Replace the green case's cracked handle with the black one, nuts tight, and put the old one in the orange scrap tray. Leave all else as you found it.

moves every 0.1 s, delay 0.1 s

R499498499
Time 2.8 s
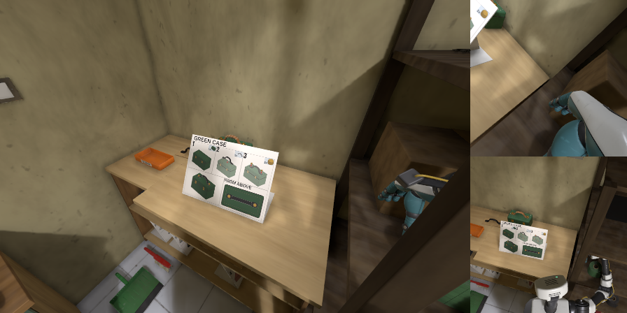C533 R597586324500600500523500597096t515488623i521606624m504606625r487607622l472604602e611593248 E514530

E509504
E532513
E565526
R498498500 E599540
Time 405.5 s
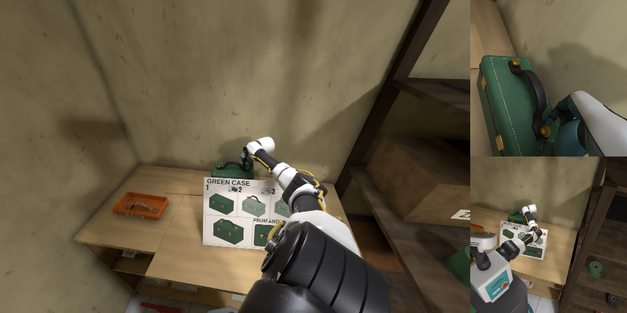C537 R514651433501600500443501582012t514528624i516565625m507544564r490542557l478540552e547591336 E446537

Rt501499500i500501500m500500502r500499502l501500502
Ri500502500m500499505l501498503
Rm500500504r500499506l501499505
Rt501504500i500496501m499500508r500499507l501499506
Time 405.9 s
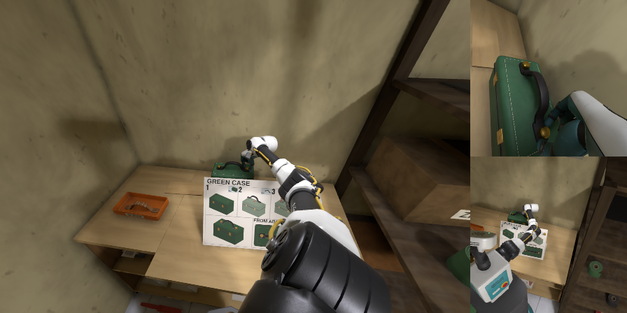C537 R514650433500600501433500575013t514527624i516565625m507544566r490541559l478540553e545589337 E446537

Rt501507500i500492501
R500499497500501500500t501502500i499500500l500500503
Rt501507499i501495498m500500499r500500499l500501500
Rt501512497i501491496m500500497r500500497l500500497
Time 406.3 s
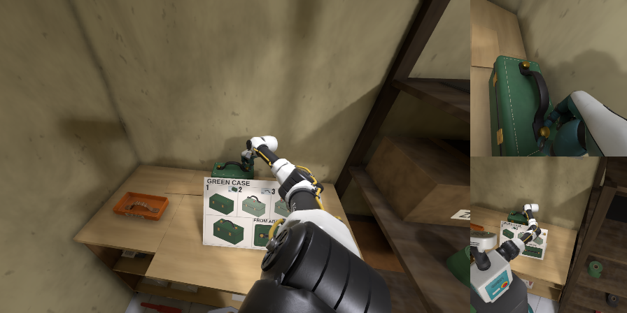C537 R514650433500600501434500575008t515531624i516562626m506544574r490540566l479539559e545589337 E446537

Rt501514496i502488496l501500497
R500497498500504500500t501513496i502488496m500500497r500500497l501501497
R500497498500514500500i502488496m500500497r500500497l501501498
R499497498500525500500m500500497l501500498
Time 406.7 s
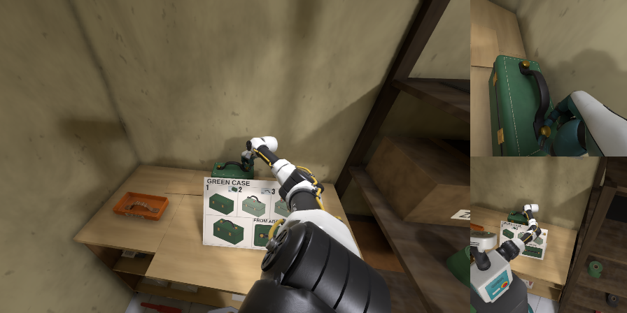C537 R514651433500600500435500576005t515533624i516562625m506544571r490540563l479539556e546590337 E446537

R499497498500531500500m500500497r500500497l500500498
R499497498501534500500
R499497498501538500500m500500497r500501497l500500498
R499497498500542500500
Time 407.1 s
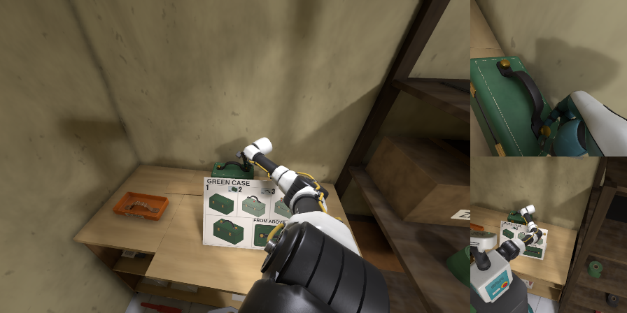C537 R514651433500600500467500594005t515533624i516562625m506544567r490540559l479540554e548594333 E446537

R500497499500548500500m500500497l500501498
R500498499500554500500
R500497499501553499500m500501498r500501499
R500497499500544499500
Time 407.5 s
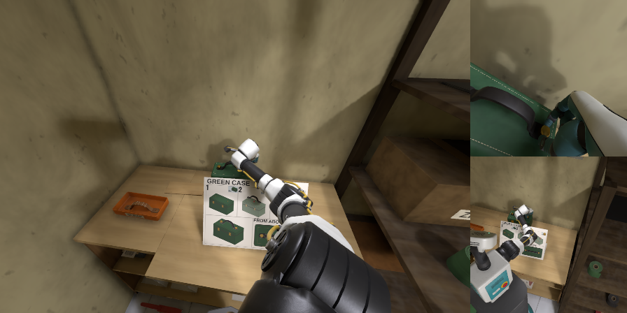C537 R514651433499600500528500596005t515533624i516562625m506544564r490541557l479541552e536601332 E446537

R501497499500535499500
R501497499500531500500t503513496r499501499l500501499
R501497498500523499500
hold
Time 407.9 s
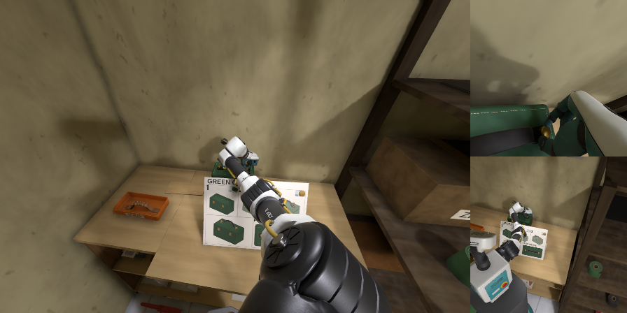C537 R514651433500600500573500569006t514532624i516561624m506545563r490542557l478541551e516597336 E446537

hold
hold
Rt502509497i500493498r500501500
R501497498500498500500t500502500i500498500r500501500
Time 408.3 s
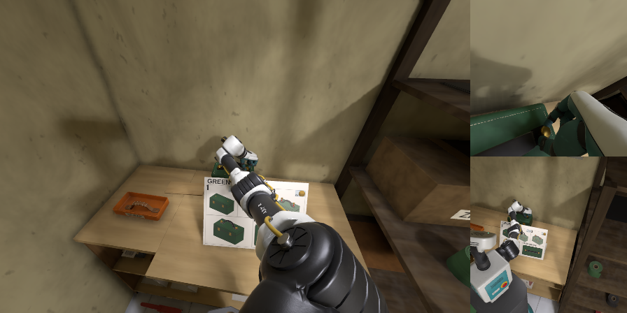C537 R514651433501600500579499561006t515532624i516561624m506545563r490542556l478542551e510594338 E446537

R501497498500488500500t500498500i500502500r500499500
R501497498500477500500t500497500i501503500r500499500
R501498497500469500500
R501498497500464501500i500501500
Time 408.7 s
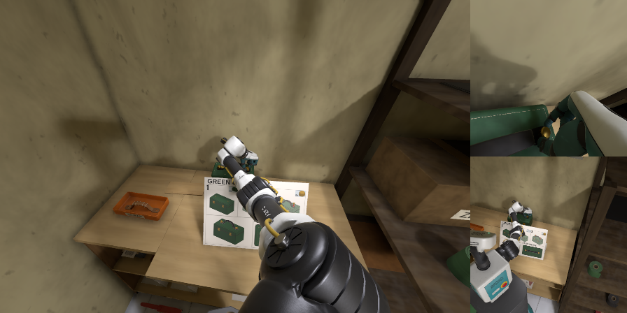C537 R514651433501600500570499572010t515529624i516563625m506545563r490542556l478542551e517598335 E446537

R500498497500454501500
R499498497500447501500t500498500m500500502r500500501l500499501
R499498497500447500500
R499497498500452501500i499501500r500499502
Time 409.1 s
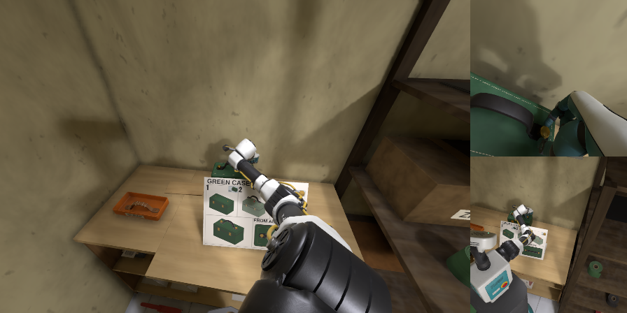C537 R514651433501600500520499598011t514528624i516564625m506545563r490542556l478542551e538601332 E446537

R499497498500457501500m500500502l500500501
R500497498500461501500i500501500m500500502r500500502l501500501
R500499498499465500500m500500502r500500504l501499504
R500498499500467500500i500501500m500500502
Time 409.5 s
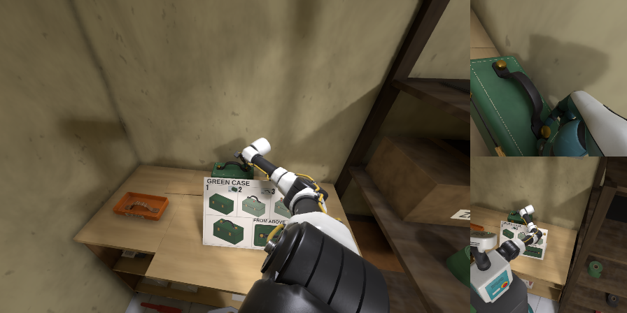C537 R514651432501600500462500592013t514527624i515565625m506545566r490541558l478541552e549593334 E446537

R499497498500475501500m500500502r500500502l500499503
Rm500500502r500500502l500499502
R500497497500496500500m500500502r500499503l501499502
Rm500500502l501499502
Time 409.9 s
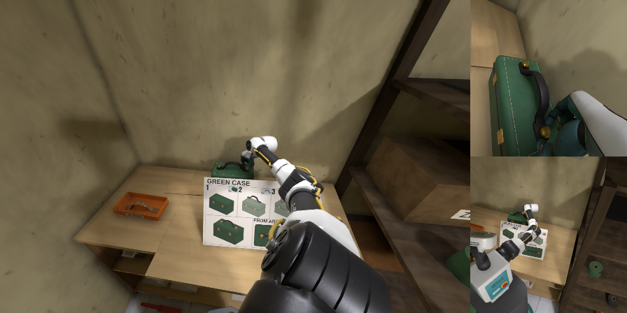C537 R514651433500600500434500575014t514527624i516567625m506545568r490541562l478539556e545589337 E446537

Ri500501500m500500502r500500502
Rt501506500i500495500m500499505r500500502l500500502
R499498498t501501500i500499500
Rt501506499i500495499m500499502r500501500l500501500
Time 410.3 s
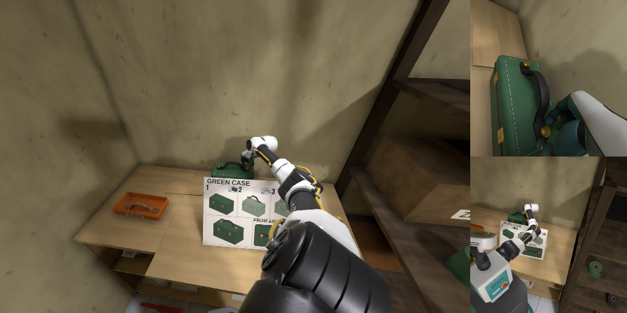C537 R514651433501600500433500574011t515529624i516565625m506544572r490540565l479538559e545589337 E446537

R499498498500501500500t500503500i500497500m500500501r500500501l500501501
Ri500498501
Rt500498501i500502501
R500498498500503500500t500504499i500497499m500500499r500500499l500500499
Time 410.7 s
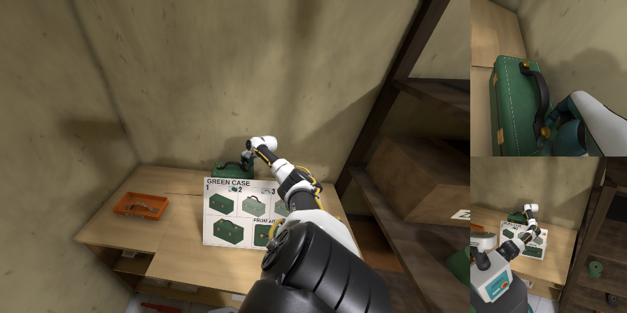C537 R514651433501600500434500575007t515531624i516563626m507543574r490540566l478539560e544590337 E446537

R500498498500514500500t501509497i501492497m500500497r500500497l501500497
R500498498500524500500t501516495i502486495
R500498498501530500500i502487496m500500497r500500497l501501497
R499498498501533500500m500500497r500500497l501500498
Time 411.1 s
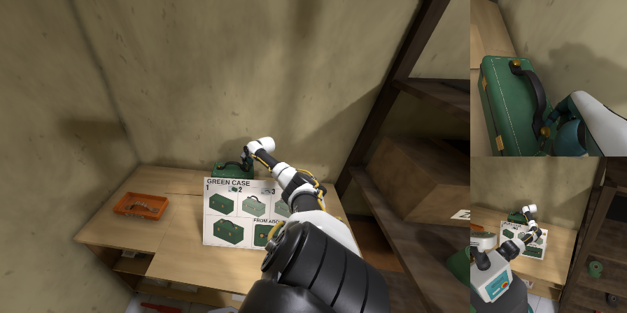C537 R514651433501600500451501587005t515533624i516562625m507544571r490540564l479540557e547591335 E446537

R499497498501538500500t502513496m500500497r500500497l500500498
R499498498500542500500m500500497r500500497l500500498
R500498499500547500500m500500497r500500497l500500498
R500498499500553500500
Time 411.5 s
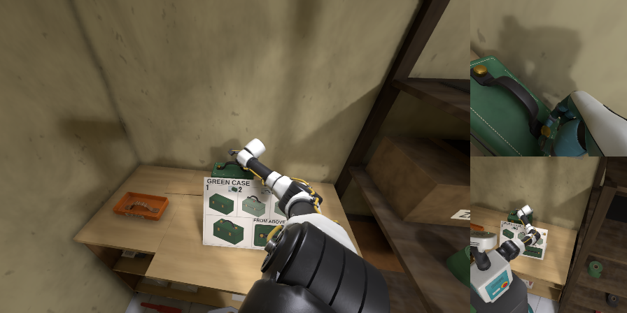C537 R514651433500600500500500600005t515533624i516562625m507544568r490540560l479540555e545597332 E446537

R500498499501552500500m500500497r500501497l500501498
R500497499501544499500
R500497499500537499500
R500497499500532499500m500501498r499501499l500501498
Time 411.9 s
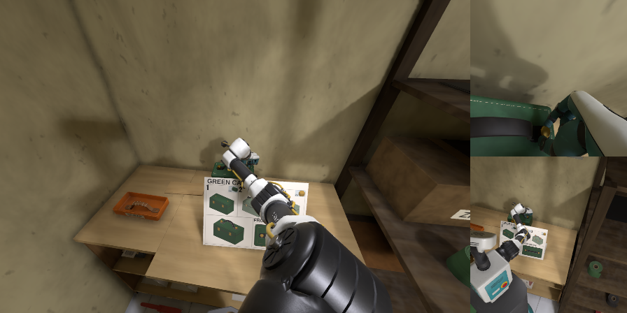C537 R514651433500600501559499580005t515532624i516561625m507544565r490541557l479541552e526601334 E446537

R500497498500524500500
R500497498500513500500
Rt504515496i501489497r500502499
hold
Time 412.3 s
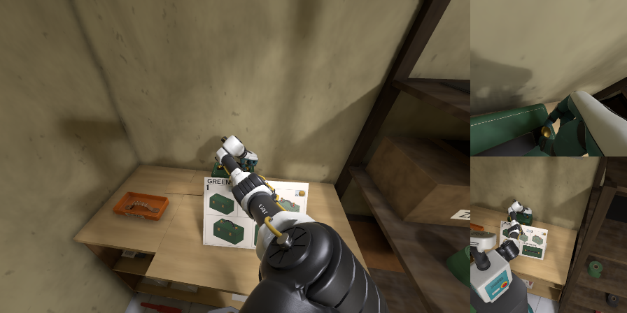C537 R514651433500600500579500561006t513532624i516560625m507545563r490542557l478542551e511594337 E446537

hold
R501497498500499500500t503510497i501492497
R501498498500497500500t500503499i500498499r500499500
R501498498500488500500t500498500i500501500
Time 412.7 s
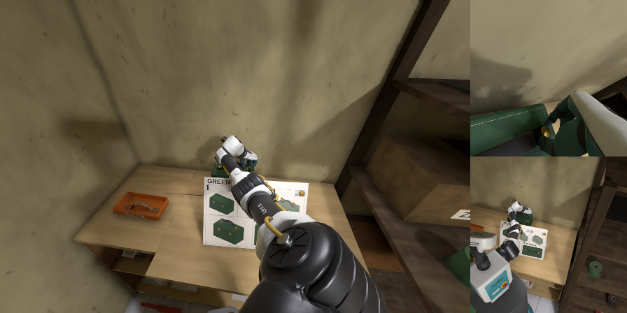C537 R514651433500600501579499561006t514532624i515561625m507545563r490543556l478542550e511594338 E446537

R501498498500477500500t500497500i500503500
R501498498500470500500t500496500i500504500
R501498497499466500500i500503500
R500498497499456500500
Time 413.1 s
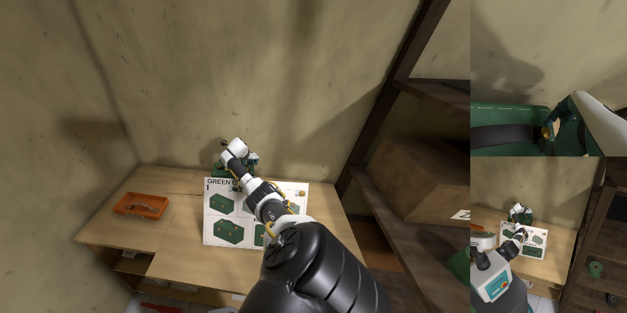C537 R514651433501600501557499582012t514528624i515565625m507545563r490542556l478542550e522600334 E446537

R500497497499447500500i500501500m500499504r500498502l501498502
R500497497500446501500t501499500i500501500m500498507r500499506l500498505
R500497498500451501500m500499509r500499505l500499504
R499498498500456501500i499501500r500500504l500499506
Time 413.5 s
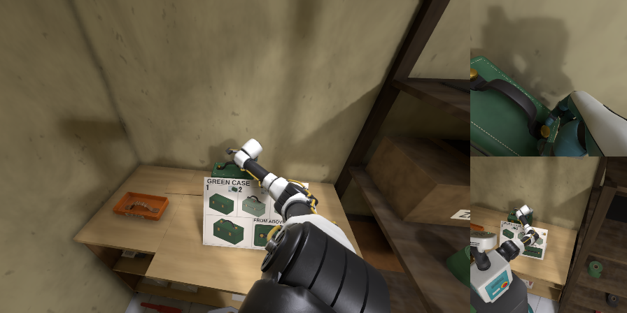C537 R514651433501600500496500600013t514527624i515566625m507543568r490541560l478540554e542599332 E446537

R499497499500461501500m499501504r500500502
R500497499500465501500i500501500r500500502l501499504
R500497499500468501500m500500502r500500502
R500498498500474501500r500500502
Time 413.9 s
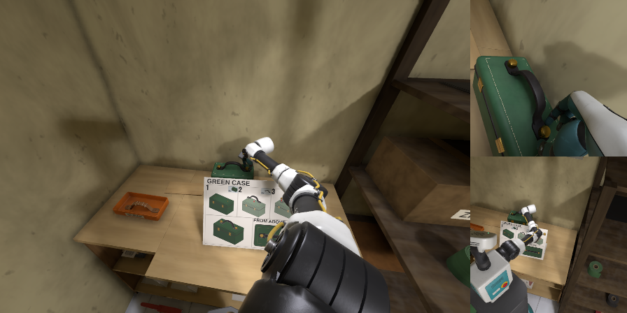C537 R514651433501600500447500585014t514527624i515567625m506544573r490541563l479539559e548592335 E446537

R499497498500485500500m500500501r500500502
Rr500500502
hold
hold
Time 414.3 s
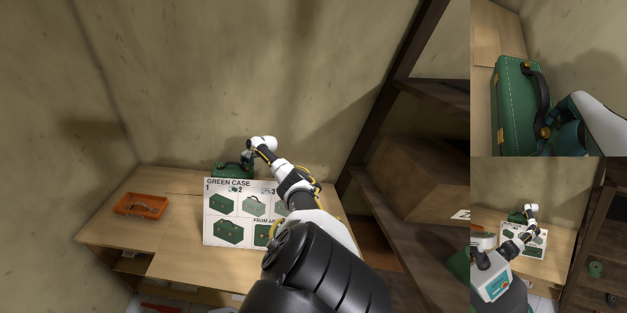C537 R514651433501600500433500574014t514527624i515568625m506543574r490540566l479539559e544589337 E446537

Rt501505500i500495500
R500498497500501500500t501501500i500497500
Rt501506499i500495499m500500499r500500499l500500499
Rt500503500i500496500m500500501r500499500l500501500
R500497498
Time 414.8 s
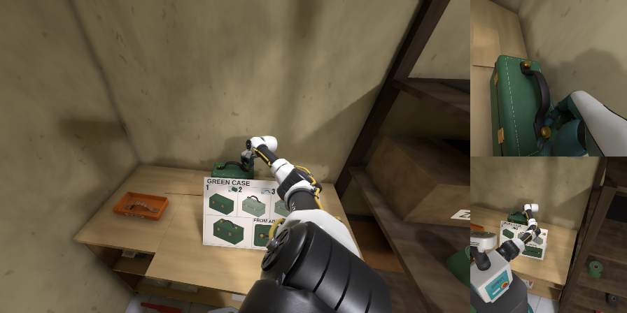C537 R514651433501600500433501574008t515530624i516564625m506543574r490540565l479539559e544590337 E446537

R500497498500503500500t500498501i500502501m500500501r500500501l500500501
R500498498500513500500t500503499i500497499m500500499r500501500l501500500
R500498498500524500500t501509497i501492497m500500497r500500497l500500497
R500498497501530500500t501515495i502485495r500500497l501500497
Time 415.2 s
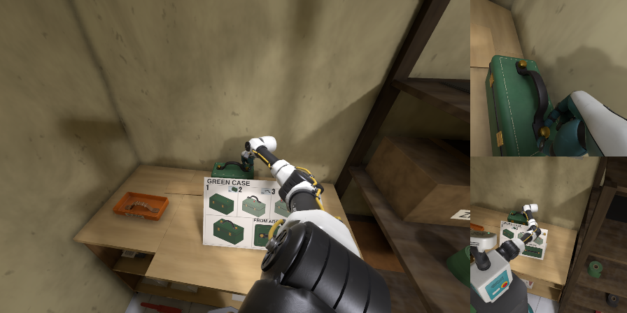C537 R514651433501600500441501581007t515531624i516563625m506543574r490540566l479539559e545590337 E446537

R500497498501533500500t501514496m500500497r500500497
R499497498501537500500m500500497r500500497l501501498
R499497498500541500500m500500497l500500498
R499497498501547500500m500500497r500500497l500500498
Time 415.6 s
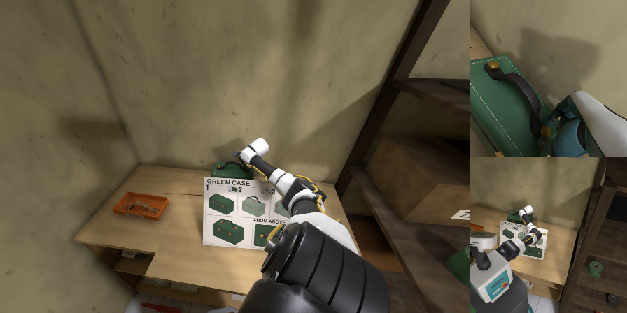C537 R514651433501600500483500599005t515533624i516561625m506544570r490540562l479540556e547595333 E446537

R500498499501554500500m500500497r500500497l500500498
R500498499501554500500
R500497499500546500500t502513496m500500497r500501497l500501498
R500497499500537499500
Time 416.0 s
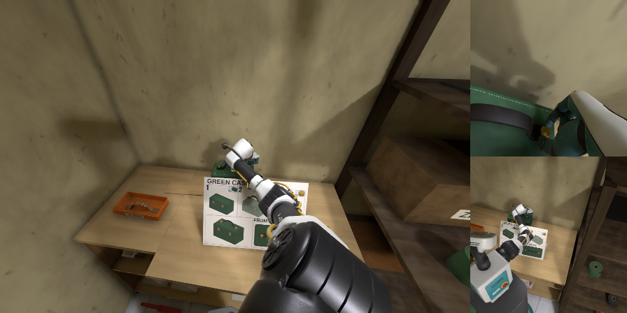C537 R514651433500600501549500587005t515532624i516561625m507544567r491540559l479540554e531601333 E446537

R501497499500532499500i502488496m500500497l500501498
R500497498500525500500
R500497498500514500500m500501498r499501499l500501499
hold
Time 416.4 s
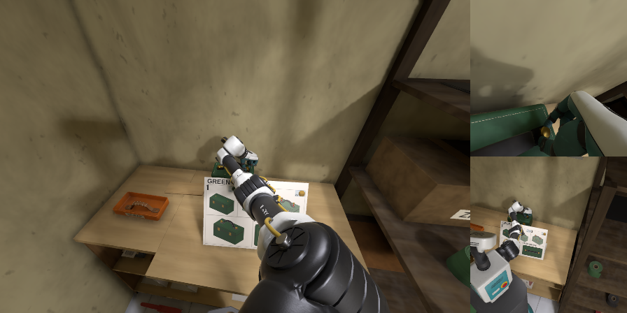C537 R514651433500600500578500562006t514532624i516560625m507544564r491541557l478541552e513595337 E446537

hold
Rt504515496r500502499
Rt503511497i501492497r500501500
Rt501504499i500497499
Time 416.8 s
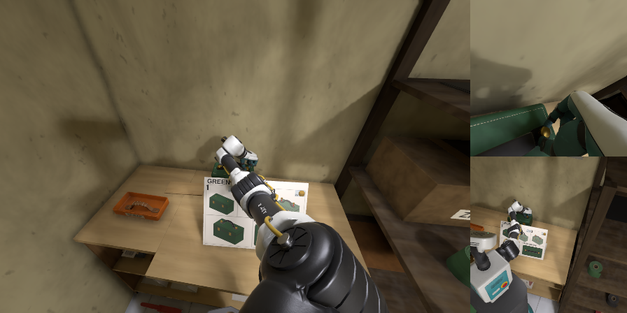C537 R514651433500600500579499561006t514532624i516560625m507545563r490542556l478542551e510594338 E446537

R500497498500498500500t500499500i500501500r500499500
R500497498500488500500t500497500i500503500r500499500
R501498498500477500500t500496500i500503500
R501498497500470500500
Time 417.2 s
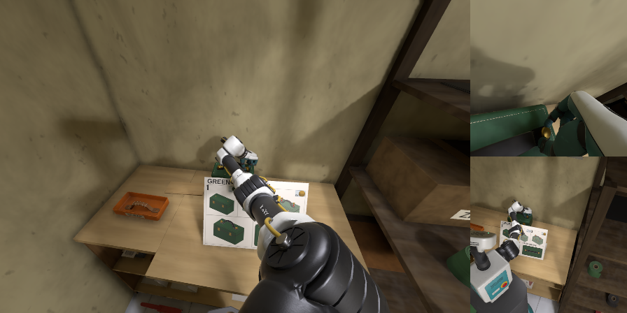C537 R514651433501600501573499568010t513529624i516563625m507545563r490542556l478542551e513595337 E446537

R501498497499466500500
R500498497499456500500t501499500i500501500m500501503r500499502l500500502
R500498497499447501500i500502500m500500505r500499506l501498505
R500497497500447501500m500497506l500499503
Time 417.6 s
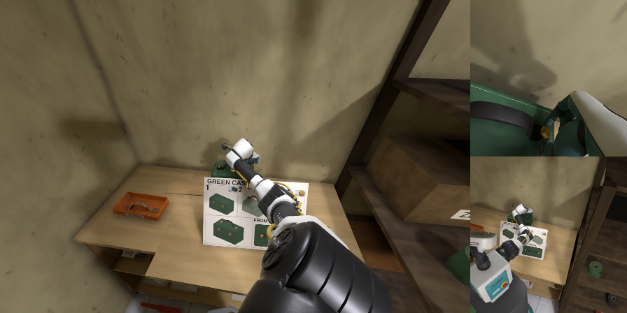C537 R514651433501600500530500595013t514527624i516565625m507545565r490541557l478542552e531601333 E446537

R500497498500452501500m500499506l501498505
R500497499500456501500i500501500m499501504r500500502l500499504
R500497499500461501500m499501504r500500502
R500497499500466501500r500500502
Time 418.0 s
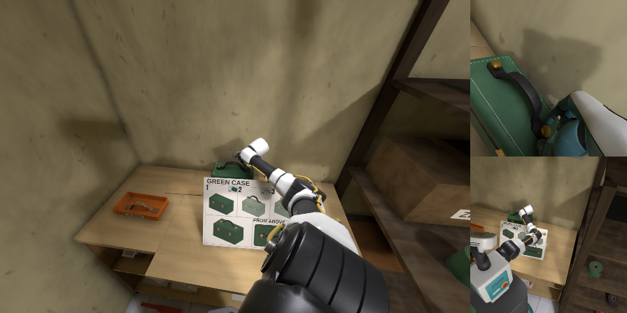C537 R513651433501600500468501595014t514527624i516567625m506544571r490540563l479539558e547595333 E446537

R500498499500468501500m500500502r500500502
R499497499500474501500m500500502r500500502l501500501
R499497498
R499498497500495500500m500500501
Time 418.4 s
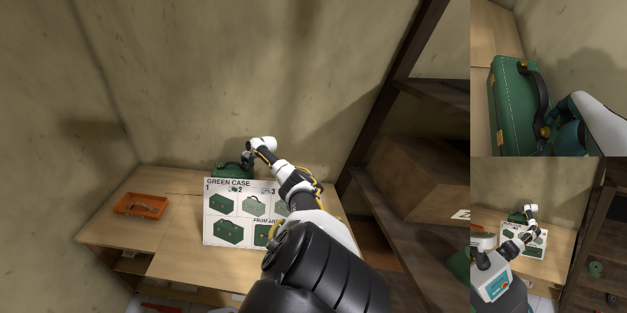C537 R514651433500600500434500575014t514527624i516568625m506544574r490540565l479539559e545590337 E446537

hold
hold
Rt501505500i500496500
R501497498t501510500i500490500
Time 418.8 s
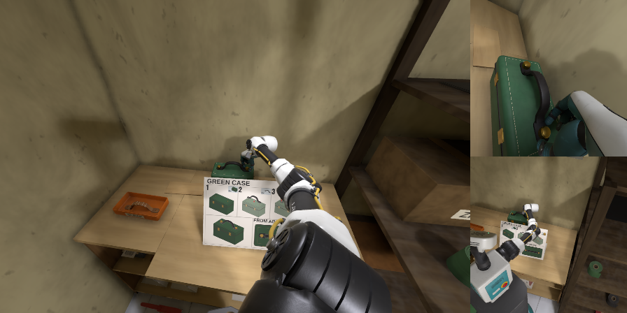C537 R513651433500600500433500574014t514527624i516568625m506544574r490540566l479539560e544589337 E446537

R500497498501501500500t501505500i500494500
Rt500504499i500497499m500500499l500500499
Rt501508497i501494497m500500497r500500497l500500497
R500497497500503500500t501513496i501490496
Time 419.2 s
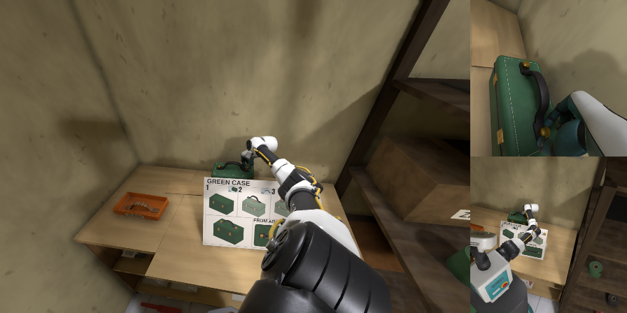C537 R514651433500600501434500575007t515531624i516562625m506544574r490540566l479539559e545590337 E446537

R500497498500513500500m500500497r500500497
R500497498500523500500t501513496i501489497m500500497r500500497l501501498
R500497498500530500500i502489497m500500497l501501498
R500497498500533500500m500500497r500500497l501501498
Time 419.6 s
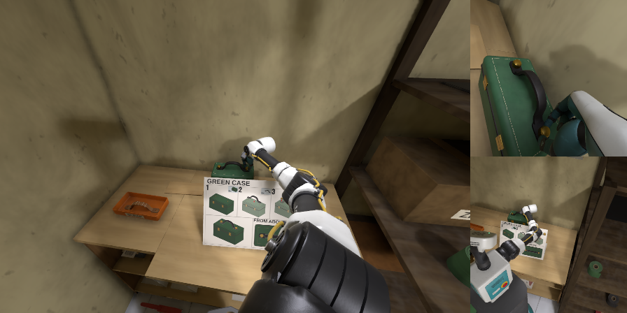C537 R514651433500600500450500586005t515533624i515562625m506544570r490540562l479540556e548591335 E446537

R500497498500538500500m500500497r500500497l500500498
R499497498501541500500
R499497499501546500500m500500497r500501497l500500498
R500497499501553500500
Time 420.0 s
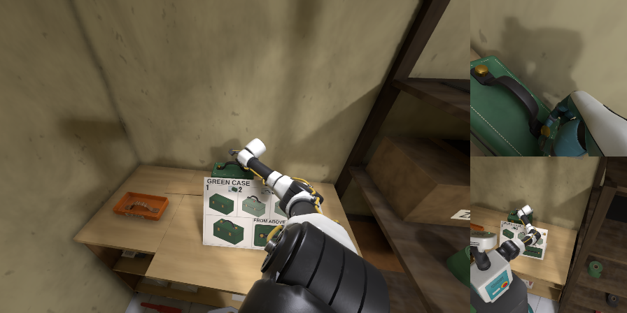C537 R514651433500600500498500600005t515533624i516562625m506544567r490540559l479540554e546597332 E446537

R500497499500554500500m500500497l500501498
R500497499500546499500
R500497499500536499500t502513496m500501498r499501499
R501497499500532499500
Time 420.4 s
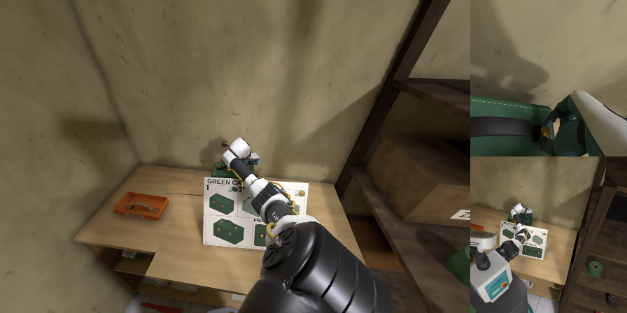C537 R514651433500600500559500581006t514532624i516561625m506544564r491541557l478541552e526601334 E446537

R501497498500525499500
R501497498500514499500
hold
R501497498
